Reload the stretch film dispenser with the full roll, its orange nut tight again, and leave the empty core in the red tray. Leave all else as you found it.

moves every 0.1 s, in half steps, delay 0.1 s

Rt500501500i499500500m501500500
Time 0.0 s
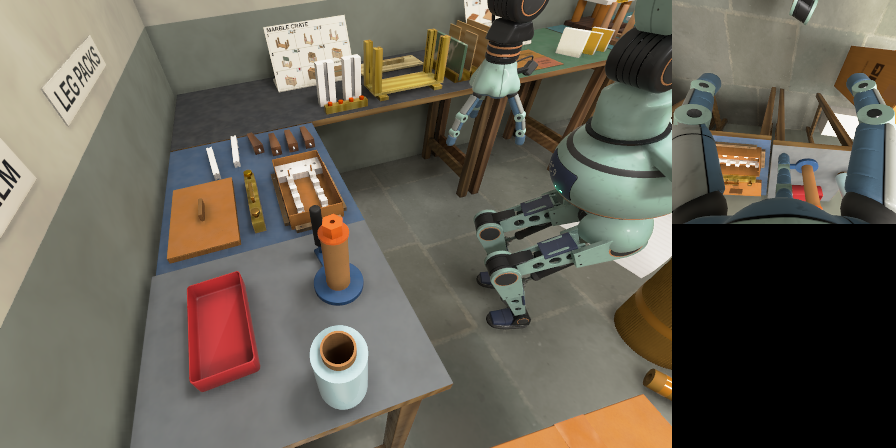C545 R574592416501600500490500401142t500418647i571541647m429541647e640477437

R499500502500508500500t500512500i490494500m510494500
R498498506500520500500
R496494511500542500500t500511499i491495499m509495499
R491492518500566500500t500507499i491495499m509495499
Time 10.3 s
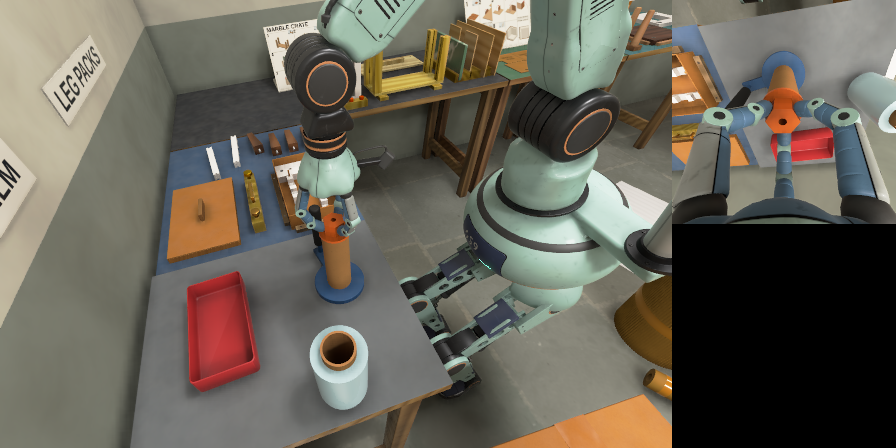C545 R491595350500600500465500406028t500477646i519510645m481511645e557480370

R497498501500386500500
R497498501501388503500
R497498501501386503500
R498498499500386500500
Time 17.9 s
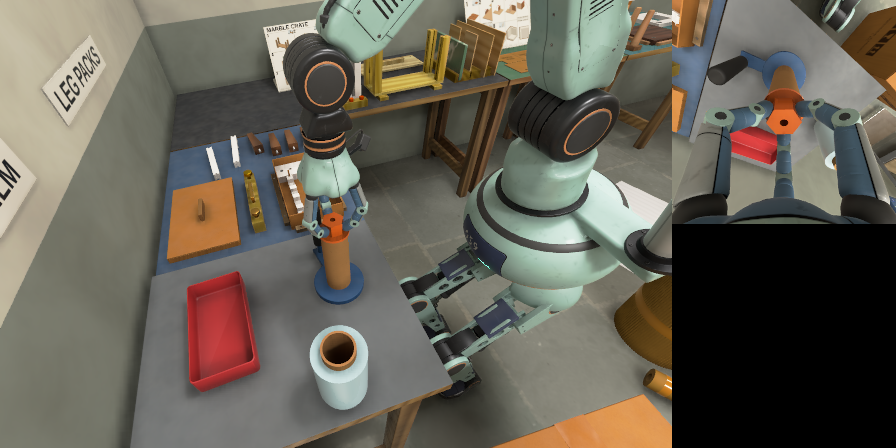C545 R491595350500600500545500411028t500478646i519512645m481511645e557480370

R499496502502382501500
R499494502500388500500
R499494502500408500500
R499496502500432500500
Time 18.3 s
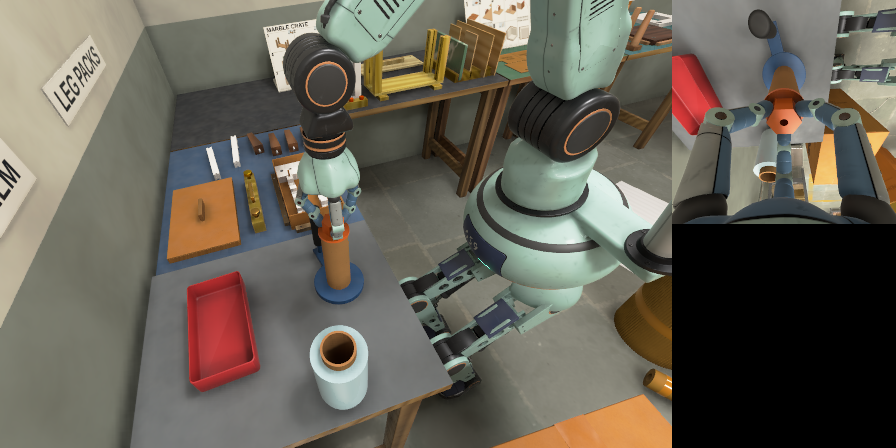C545 R491595350500600500598500478028t500478646i519512645m481511645e557480370

R500496500500462500500
hold
hold
R500496500499504502500t500513494i486488492m516491491
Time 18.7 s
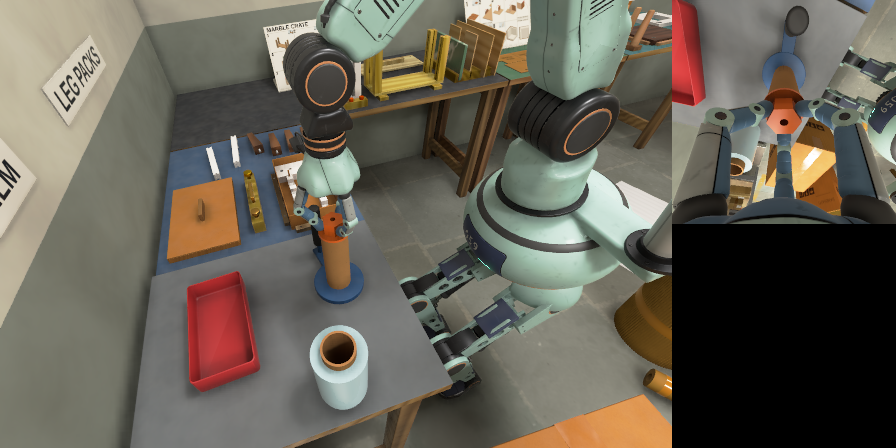C545 R491595350500600500599500510028t500478646i519512645m481511645e557480370

R500496500499508502500t500504499i495496498m506497498
R498496499500520500500t500499500i501501500m499500500
R497496501500534500500t500497500i502502500m497501500
R499498502500560500500t500495500i503503500m495501500
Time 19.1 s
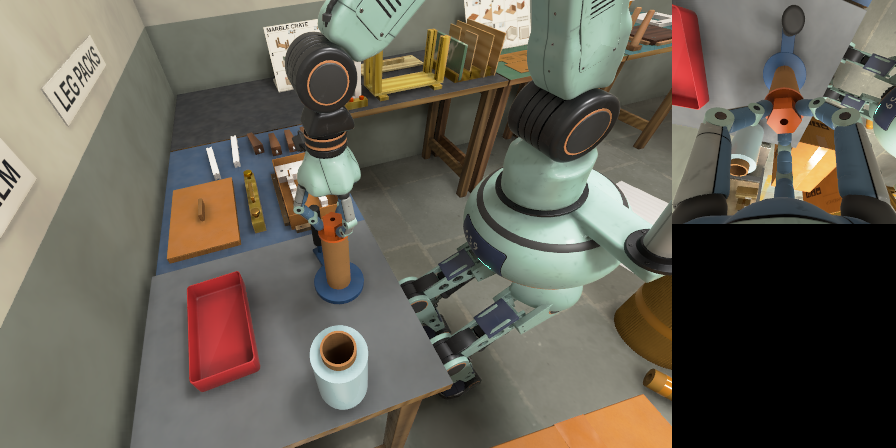C545 R491595350500600500600500505030t500477646i521511646m481512646e558480370

R502500501498586499500t500492500i506504500m492503500
R501500498498600499500m492503500
R500500500500606500500
R500502500500610500500m498501500
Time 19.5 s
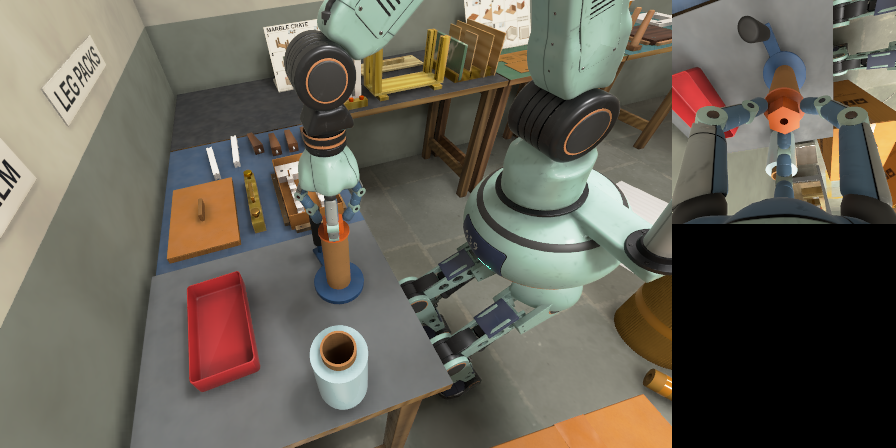C545 R491594350500600500585500447045t500469646i526515646m474515646e558479370

R500502500500610500500
R500500500498610499500m501500501
R500500500498612499500
R500500500500610500500
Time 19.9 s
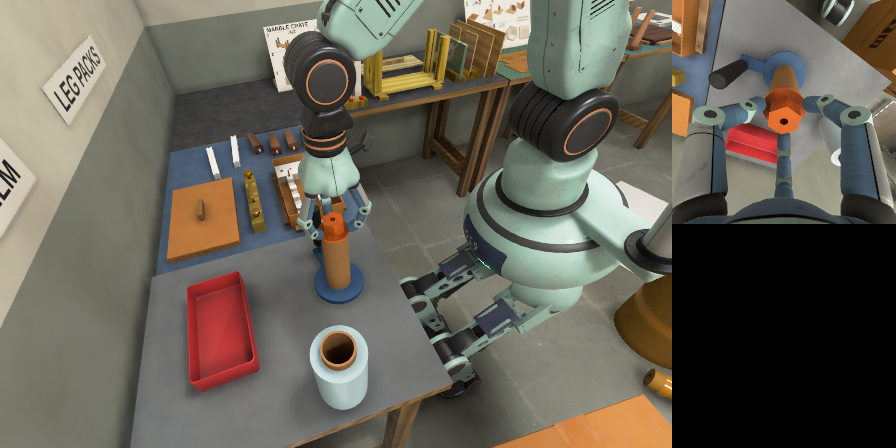C545 R491594350500600500517500402049t500468646i528516646m471516646e558480370

R500500500500608500500
R500500500500610500500
R500500500498612499500
R500500500498608499500
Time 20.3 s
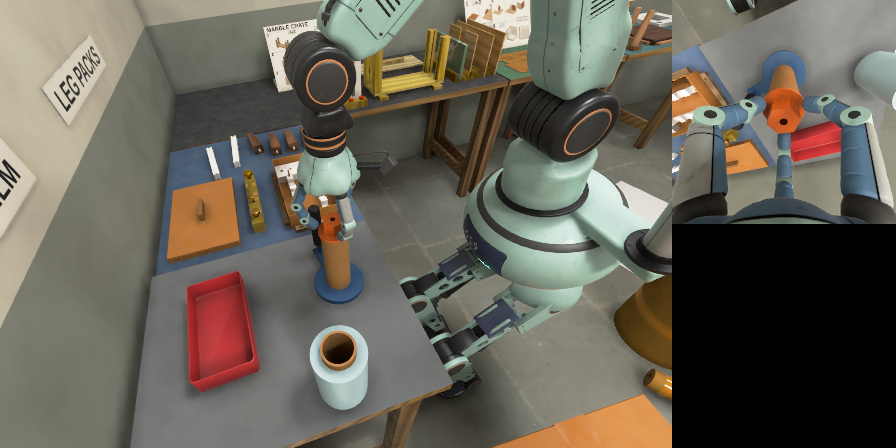C545 R491594350500600500438500421049t500468646i528516646m472516647e558480370

R500500500500610500500
R500500500500610500500
R500500500500610500500
R500500500500608500500
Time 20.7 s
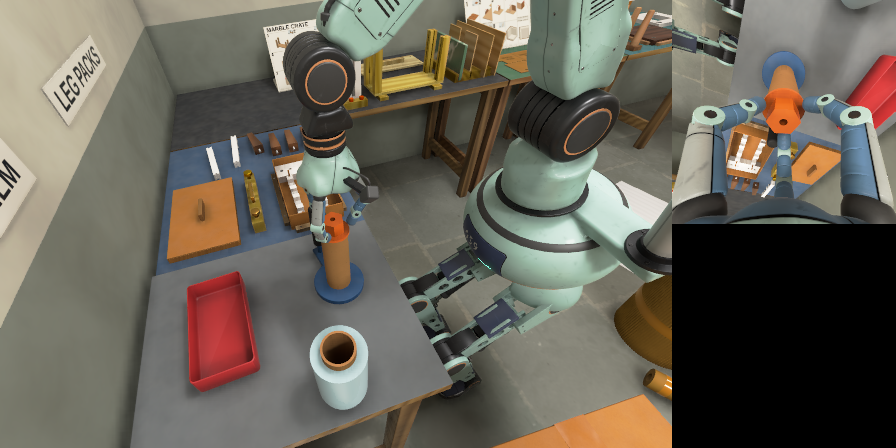C545 R491594350500600500402500482049t500468646i528516646m472516647e558480370

R500500500499610502500
R500500500499610502500
R500500500498610499500
R500500500498610499500
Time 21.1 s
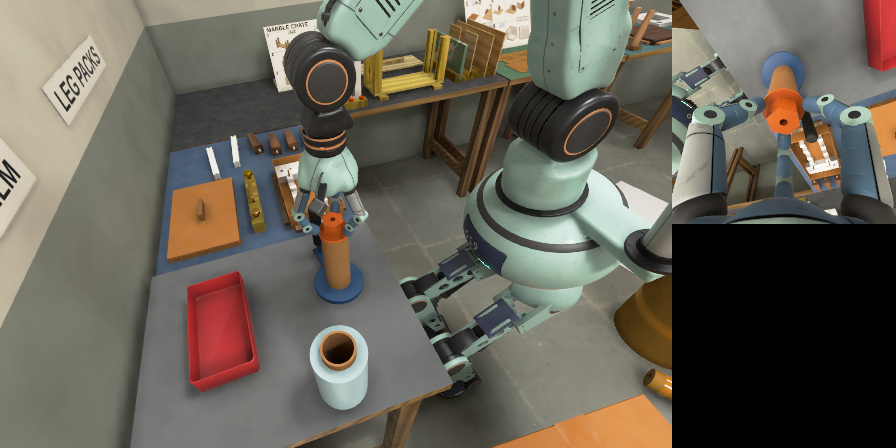C545 R491594350500600500427500568049t500468646i528516646m472516647e558480370

R500500500500610500500
R500500500500610500500
R500500500500606500500
R500500500500588500500
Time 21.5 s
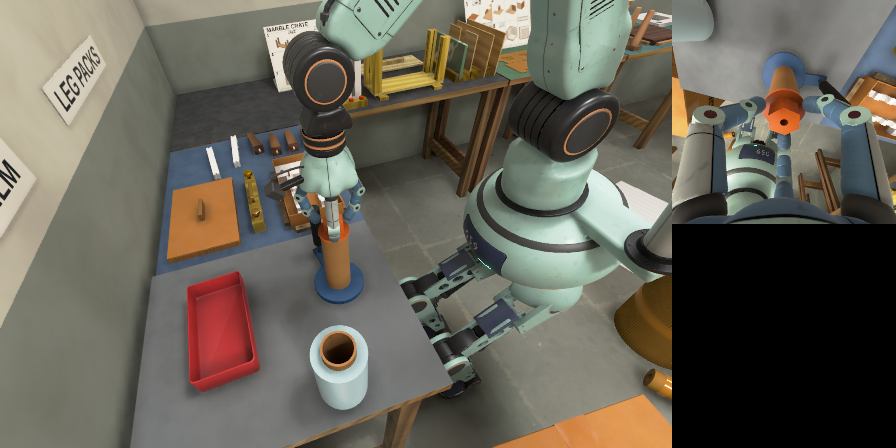C545 R491594350500600500501500600049t500468646i528516646m472516647e558480370

R500500500500566500500
R500500500500536500500
R500500500500512500500
hold
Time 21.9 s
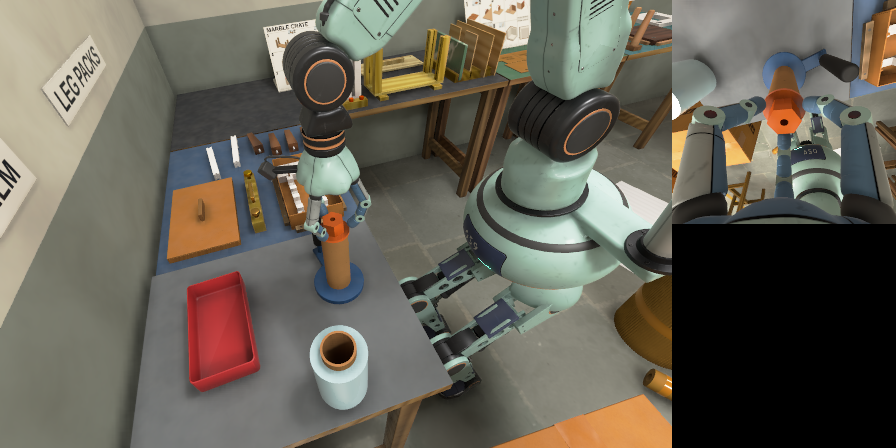C545 R491594350500600500550500587049t500468646i528516646m472516647e557480370

hold
R500500500500498500500t500511501i490494501m511494500
R500500500500496500500
R500500500500494500500t500508500i493496500m507496499
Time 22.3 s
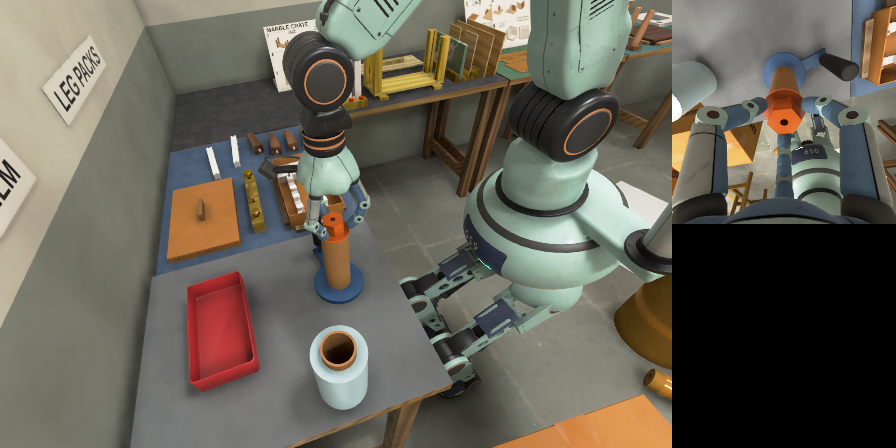C545 R491594350500600500550500587045t500470646i527516647m474516647e557480370

R500502500500490500500t500505498i493496497m508495497
R500502500500470500500t500511495i486492493m515491492
R500500500500446500500t500511495i486491493m516491492
R500500500500420500500t500512494i486490492m518491491
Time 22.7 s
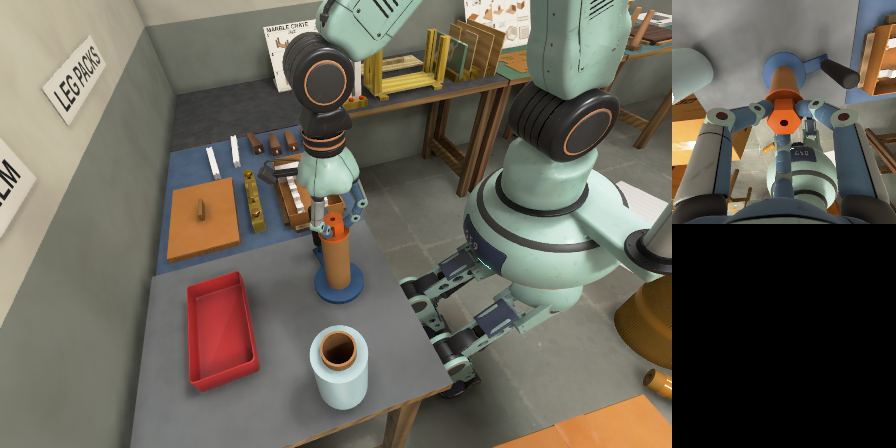C545 R491595350500600500539500592030t500477646i520512646m479511647e557480370

R500500500500396500500i486490492
R500500500500386500500
R500500500500382500500t500513494i485490491m519491490
R500498500500384500500t500515494i483488490m522490489
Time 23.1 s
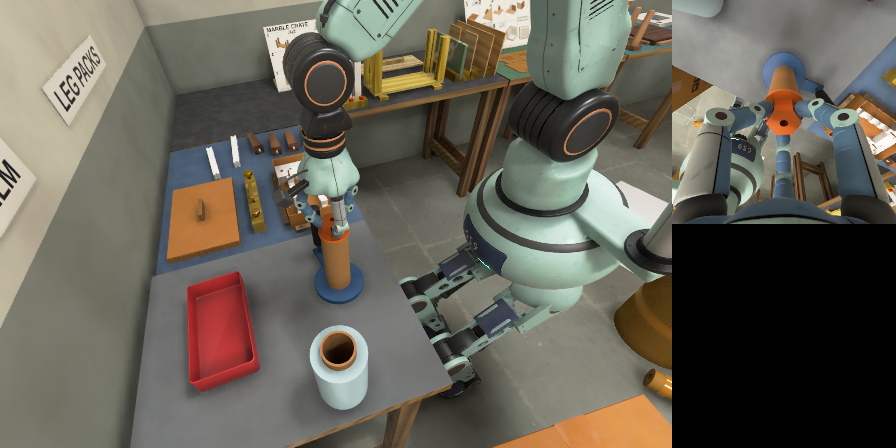C545 R491595350500600500458500591029t500478646i519512646m480511646e557480370

R500498500500384500500t500517492i481487488m524489487
R500498500500384500500i479486488m525488486
R500498500500384500500
R500498500500384500500
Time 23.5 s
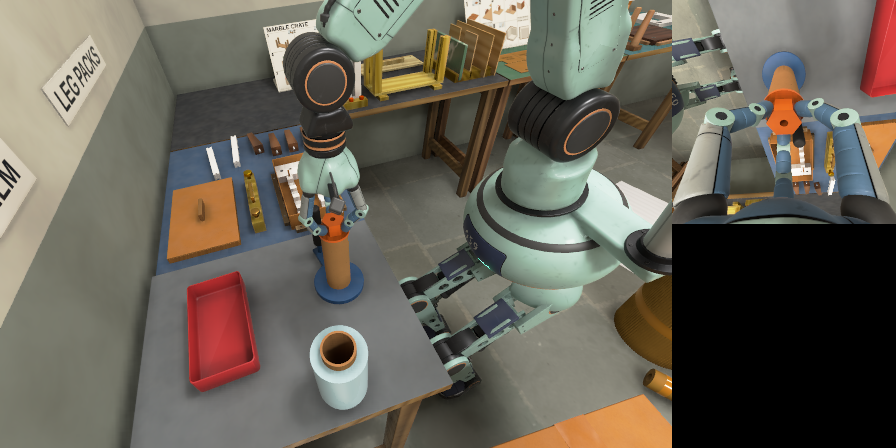C545 R491595350500600500403500526028t500478646i519511646m480511646e557480370

R500498500500384500500
R500498500500386500500
R500498500500384500500
R500498500500384500500
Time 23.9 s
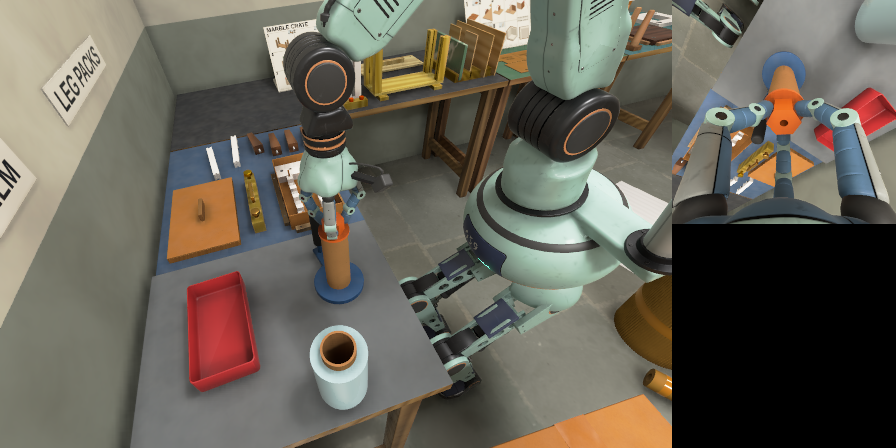C545 R491595350500600500419500442028t500478646i519511646m480511646e558480370

R498498499502384501500
R498498499502384501500
R500498500500384500500
R500500500500384500500
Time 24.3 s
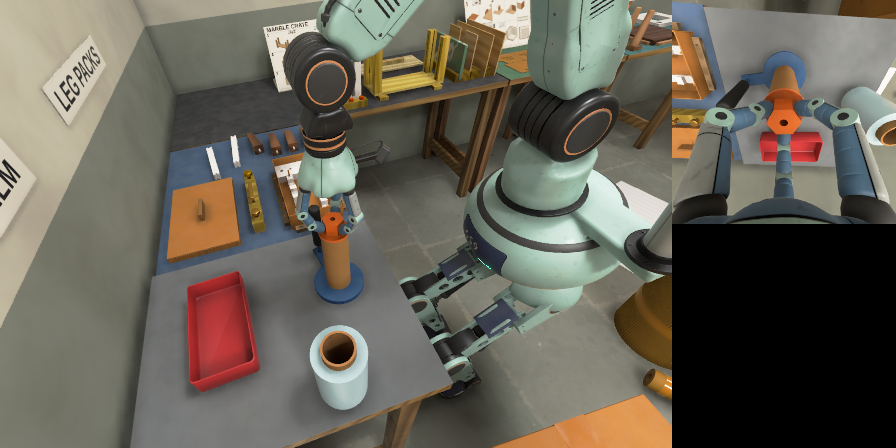C545 R491595350500600500494500400028t500478646i519511646m481511646e558480370

R500498500500384500500
R500498500500386500500
R500498500500384500500
R500496500502384501500
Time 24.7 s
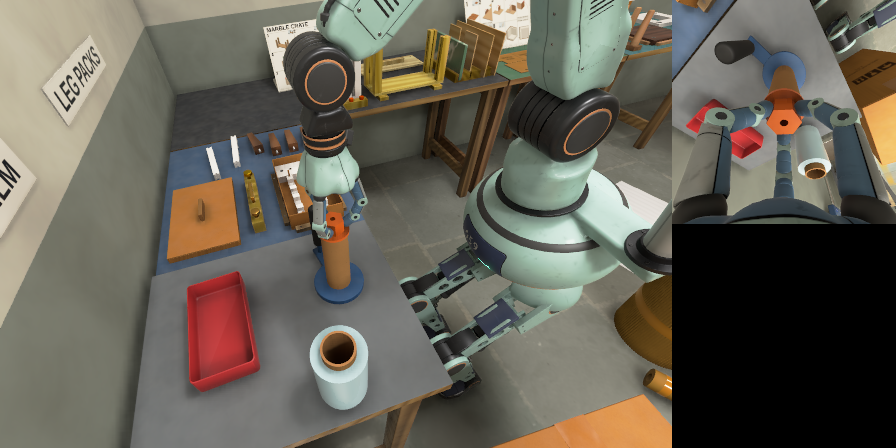C545 R491595350500600500572500431028t500478646i519511646m481511646e558480370

R500496500502388501500
R500496500500406500500
R500496500500432500500
R500496500500464500500t500515493i482488490m521490489
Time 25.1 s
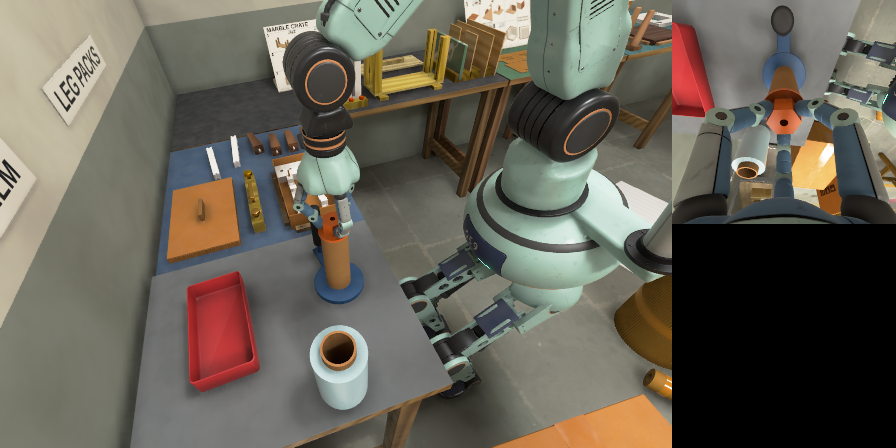C545 R491595350500600500600500500028t500478646i519511646m481511646e558480370

R500496500500488500500t500512495i486490493m517493492
Rt500513495i485490492m519492491
Rt500515493i482488490m521490489
R500496500t500517492i480487488m523489487
Rt500518491i479486487m524488486
Rt500509496i489493494m513494494
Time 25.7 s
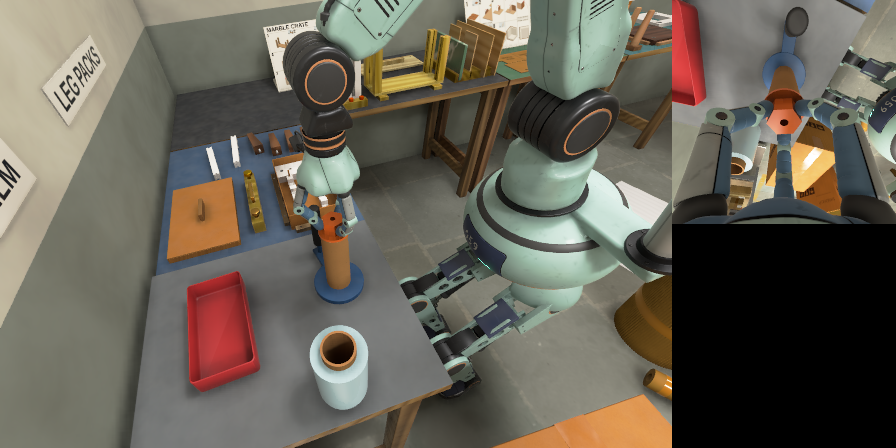C545 R491594350500600500600500510028t500478646i520511646m481511646e558480370

R500496500499504502500t500499500i500500501m500500501
R500496500499514502500t500498500i502501500m498501500
R500498500500526500500t500496500i503502500m496502500
R500500500500548500500t500492500i507504499m492504499
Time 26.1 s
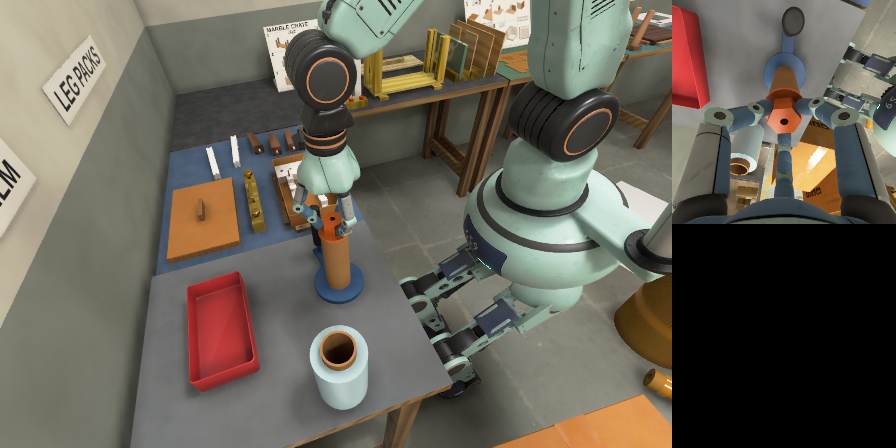C545 R491594350499600500600501502033t500476646i522512647m479513647e558479370

R500500500500574500500t500492500i507505499m492504499
R500500500498594499500t500495500i505503500m495503500
R500502500498602499500m498501500
R500502500500606500500
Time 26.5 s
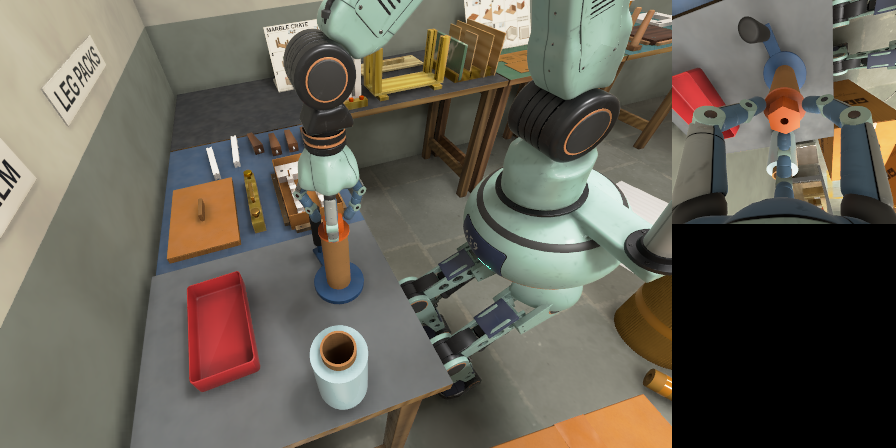C545 R491594350500600500589500454048t500468646i528516646m472516646e558479370

R500500500500608500500
R500500500500610500500i499500500
R500500500498610499500
R500500500498610499500
